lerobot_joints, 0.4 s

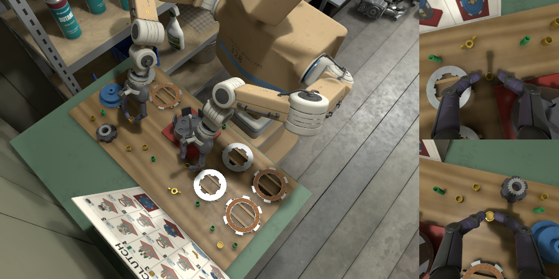R joints 128 18 -109 91 -65 3 -117, 555 -141 84, 49 11 -87, 21 -98 0, 14, tips 0 -14 146, 0 16 147. L joints 129 11 -110 98 -66 -1 -100, 519 105 62, 50 -6 -87, -14 -99 -1, 32, tips 0 25 146, 0 -24 147. Torso joints 294. Base. Camera 731 404 970, -32 -30 -90, -72 70 2
{"right_j1.pos": 127.6, "right_j2.pos": 17.6, "right_j3.pos": -109.3, "right_j4.pos": 90.8, "right_j5.pos": -65.2, "right_j6.pos": 2.7, "right_j7.pos": -117.3, "right_grip.pos": 11, "right_thumb_x.pos": 0.0, "right_thumb_y.pos": -14.0, "right_thumb_z.pos": 146.2, "right_index_x.pos": 0.0, "right_index_y.pos": 16.1, "right_index_z.pos": 146.6, "left_j1.pos": 128.6, "left_j2.pos": 10.9, "left_j3.pos": -110.4, "left_j4.pos": 98.5, "left_j5.pos": -66.2, "left_j6.pos": -0.9, "left_j7.pos": -100.1, "left_grip.pos": 26, "left_thumb_x.pos": 0.0, "left_thumb_y.pos": 24.9, "left_thumb_z.pos": 146.1, "left_index_x.pos": 0.0, "left_index_y.pos": -24.2, "left_index_z.pos": 146.7, "t1.pos": 293.7, "forward.pos": 0.0, "left.pos": 0.0, "turn_left.pos": 0.0}

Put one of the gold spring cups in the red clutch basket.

{"right_j1.pos": 137.8, "right_j2.pos": 11.9, "right_j3.pos": -104.8, "right_j4.pos": 98.2, "right_j5.pos": -70.1, "right_j6.pos": 9.7, "right_j7.pos": -103.3, "right_grip.pos": 0, "right_thumb_x.pos": 0.0, "right_thumb_y.pos": -5.8, "right_thumb_z.pos": 143.2, "right_index_x.pos": 0.0, "right_index_y.pos": 3.8, "right_index_z.pos": 142.4, "left_j1.pos": 128.5, "left_j2.pos": 10.9, "left_j3.pos": -110.5, "left_j4.pos": 98.4, "left_j5.pos": -66.1, "left_j6.pos": -1.0, "left_j7.pos": -100.1, "left_grip.pos": 26, "left_thumb_x.pos": 0.0, "left_thumb_y.pos": 24.9, "left_thumb_z.pos": 146.6, "left_index_x.pos": 0.0, "left_index_y.pos": -24.1, "left_index_z.pos": 147.0, "t1.pos": 294.2, "forward.pos": 0.0, "left.pos": -0.1, "turn_left.pos": 0.0}
